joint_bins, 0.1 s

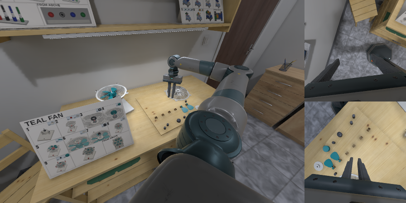R joints 95 101 -94 101 -85 95 -98, 339 -677 126, -8 10 -99, 99 14 -6, 19. L joints 14 116 5 110 121 -98 21, 378 531 386, 0 0 -100, 0 -100 0, 128. Torso joints 670. Base. Head -56 40. Camera 100 -71 605, 43 -63 -64, -83 -56 0

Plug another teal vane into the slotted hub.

128 135 125 130 122 127 92 38 128 128 128 128 128 128 128 255 128 128 128 128 128 128
